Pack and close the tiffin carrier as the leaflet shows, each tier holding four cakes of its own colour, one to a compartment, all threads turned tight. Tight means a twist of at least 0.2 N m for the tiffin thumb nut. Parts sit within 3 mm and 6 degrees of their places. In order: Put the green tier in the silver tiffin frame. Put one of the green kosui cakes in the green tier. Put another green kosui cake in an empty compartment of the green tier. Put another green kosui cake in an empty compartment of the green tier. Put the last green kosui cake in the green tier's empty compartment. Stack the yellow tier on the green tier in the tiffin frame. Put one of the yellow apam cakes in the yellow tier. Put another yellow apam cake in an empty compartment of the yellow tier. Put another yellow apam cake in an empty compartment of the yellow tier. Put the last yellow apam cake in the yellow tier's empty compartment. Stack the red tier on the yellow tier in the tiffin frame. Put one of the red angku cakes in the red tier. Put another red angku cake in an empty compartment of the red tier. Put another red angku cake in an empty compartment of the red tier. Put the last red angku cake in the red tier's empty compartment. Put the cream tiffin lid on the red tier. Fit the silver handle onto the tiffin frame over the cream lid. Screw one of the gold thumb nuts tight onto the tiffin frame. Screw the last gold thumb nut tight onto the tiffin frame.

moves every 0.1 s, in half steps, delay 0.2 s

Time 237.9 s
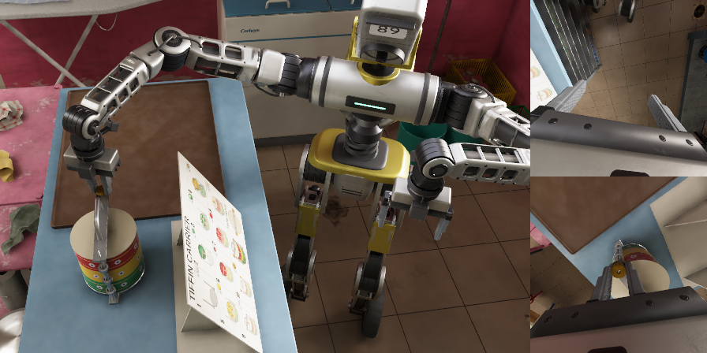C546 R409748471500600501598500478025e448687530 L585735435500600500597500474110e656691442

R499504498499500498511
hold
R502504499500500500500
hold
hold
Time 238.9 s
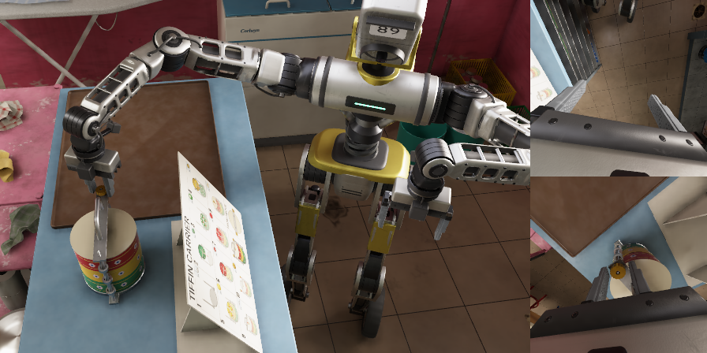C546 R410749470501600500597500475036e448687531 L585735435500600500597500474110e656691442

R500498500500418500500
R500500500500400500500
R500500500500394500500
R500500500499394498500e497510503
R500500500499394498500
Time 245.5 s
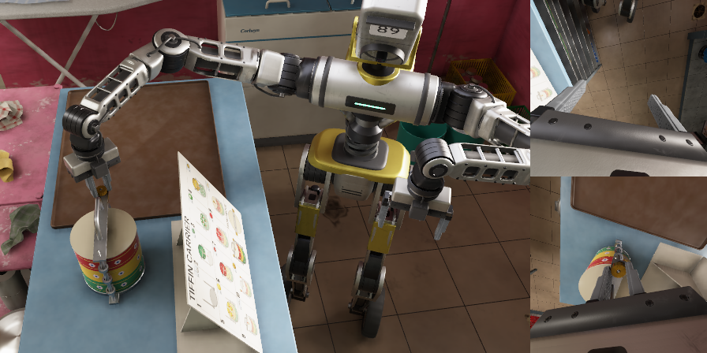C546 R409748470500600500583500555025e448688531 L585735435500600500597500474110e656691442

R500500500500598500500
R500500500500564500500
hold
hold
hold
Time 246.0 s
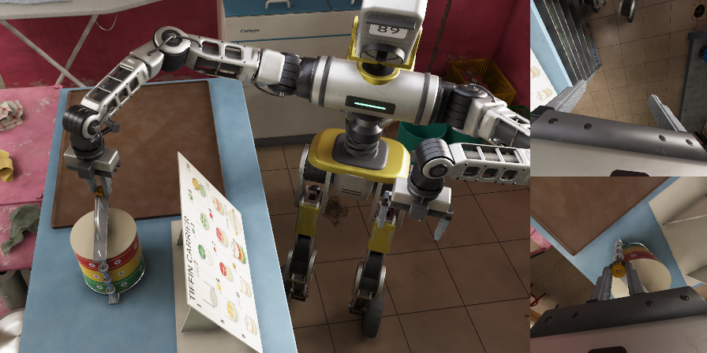C546 R409748470500600500596500474025e448687531 L585735435500600500597500474110e656691442

R500500500500500500510
hold
hold
hold
R500500500500476500500
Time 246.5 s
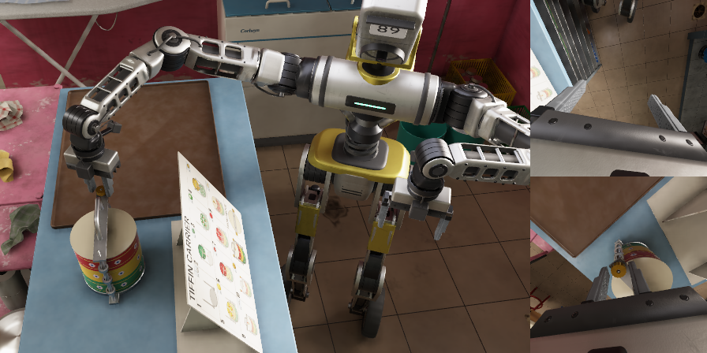C546 R409748470500600500596500472035e448687531 L585735435500600500597500474110e656691442

R500500500500436500500
R500500500500406500500
R500500500500394500500e496512501
R500500500500392500500
R498502501500394500500
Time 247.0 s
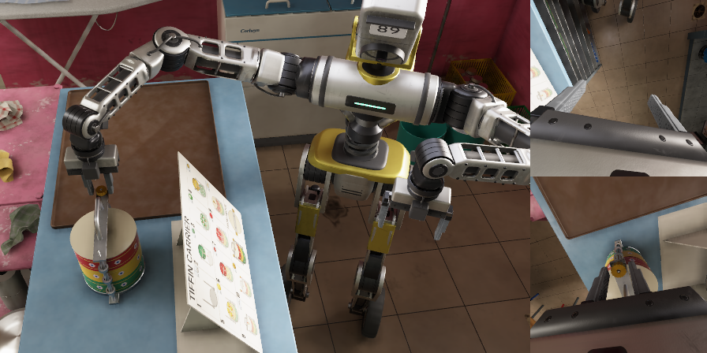C546 R409748470500600500598500521035e448687531 L585735435500600500597500474110e656691442

R500500500500394500500
R500500500500394500500
R500500500500394500500
R500500500500394500500e497512503
R500500500500394500500
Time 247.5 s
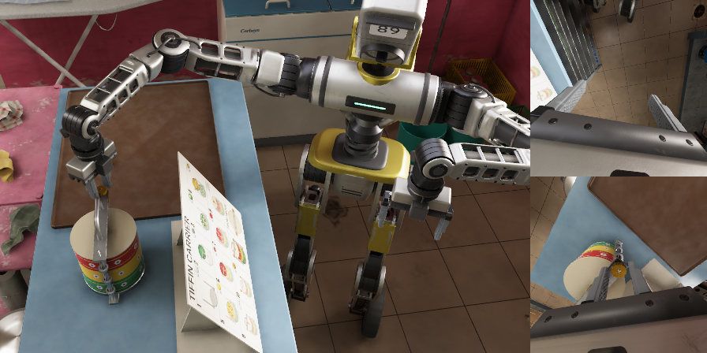C546 R409748470501600500537499593035e448689531 L585735435500600500597500474110e656691442

R498500501500394500500
R500500500498394501500
R500500500498394501500
R500500500500394500500
R500500500500392500500
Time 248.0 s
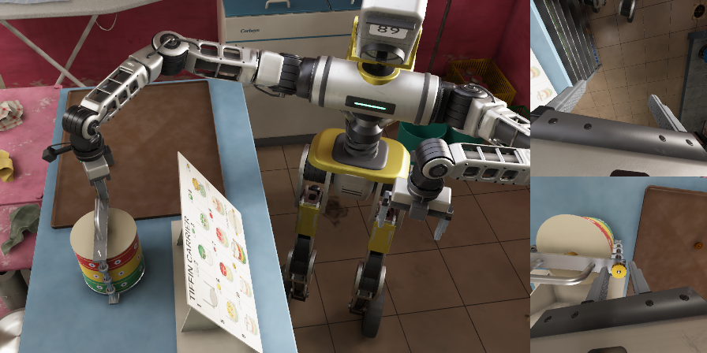C546 R409748470500600500444500583035e447690531 L585735435500600500597500474110e656691442

R500500500500392500500e499506503
R500500500500394500500
R500500500500394500500
R500500500498394501500
R500500500498394501500e497508503
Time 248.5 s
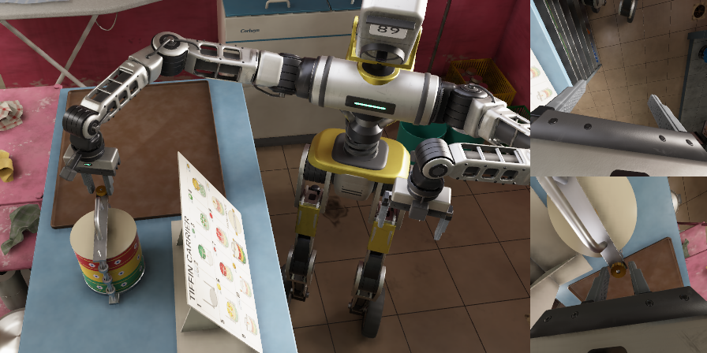C546 R409748470500600500400500500035e447691532 L585735435500600500597500474110e656691442

R500500500500394500500
R500500500500394500500
R500500500500394500500
R500500500500394500500
R500500500500394500500e498508501
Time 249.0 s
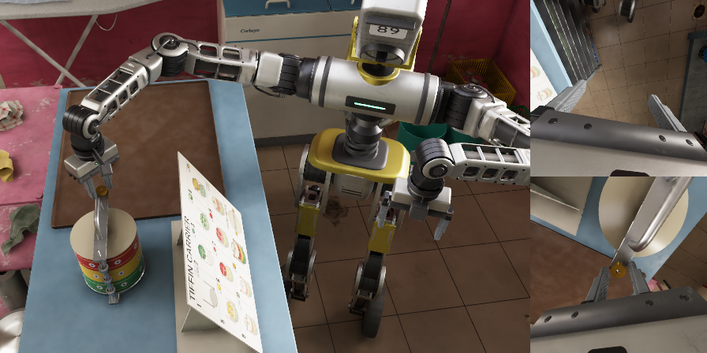C546 R409748470500600500443500418035e447692532 L585735435500600500597500474110e656691442

R500500500500392500500
R500502500500392500500
R500500500500418500500
R500500500500460500500
R500500500500488500500
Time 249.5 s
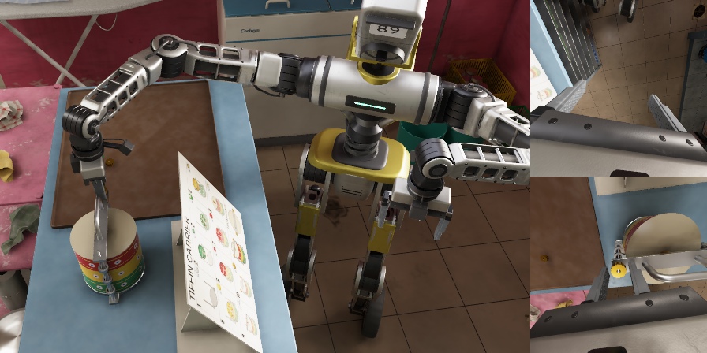C546 R409748470500600500535500406035e447693532 L585735435500600500597500474110e656690442

hold
R500500500500500500465
hold
hold
hold
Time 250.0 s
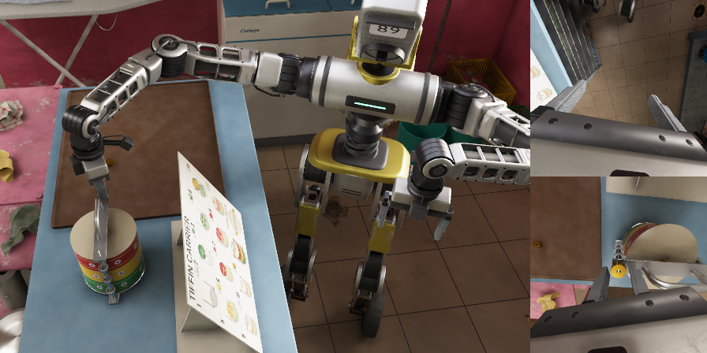C546 R409748470501600500545500411025e447693532 L585735435500600500597500474110e656691442

R500500500500524500500
R500500500500566500500
R500500500500596500500
R500500500500604500500e500500500
R500500500500606500500
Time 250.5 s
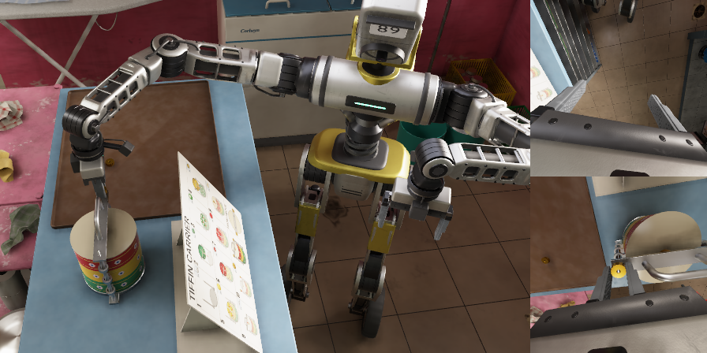C546 R409748470500600500515500401025e447693532 L585735435500600500597500474110e656691442

R500500500500606500500
R500500500500606500500e497502499
R499500498500608500500
R499500498500608500500
R499500498500606500500
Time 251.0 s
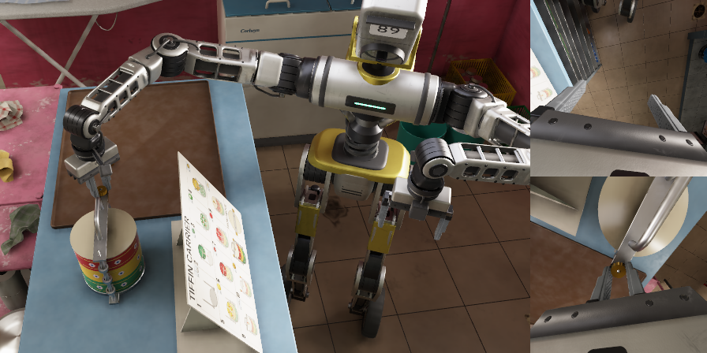C546 R409748471500600500427500431025e447692532 L585734435500600500597500474110e656691442

R499500498500606500500
R499500498500606500500
R499500498500608500500e501500497
R499500498500608500500
R499500498500606500500
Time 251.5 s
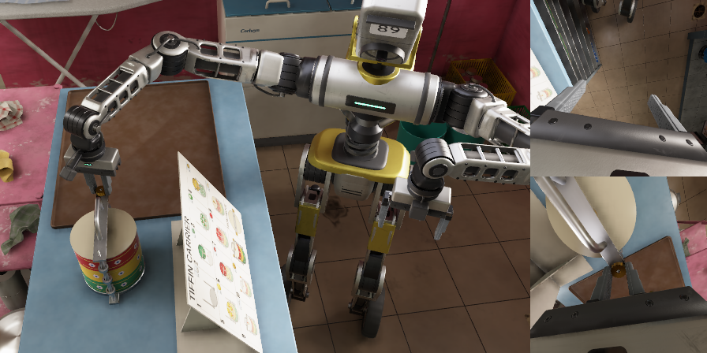C546 R409749471500600500402499522025e447691532 L585735435500600500597500474110e656690442

R499500498500606500500
R499500498500606500500
R499500498500606500500e500500500
R497500499500606500500
R497500499500608500500
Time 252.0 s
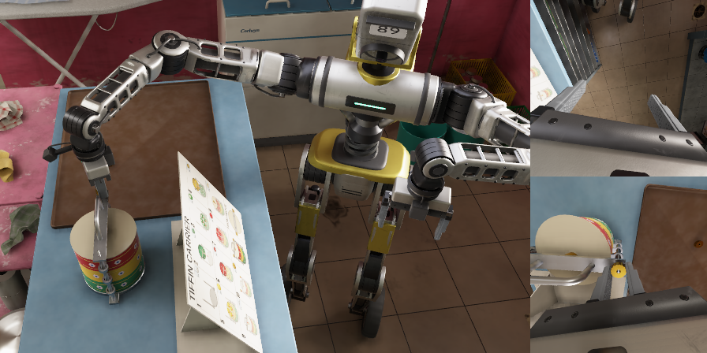C546 R409749470500600501463499593025e447690531 L585735435500600500597500474110e656691442

R497500499500608500500
R500500500500606500500
R500500500500606500500e501498504
R500500500500606500500
R500500500500606500500
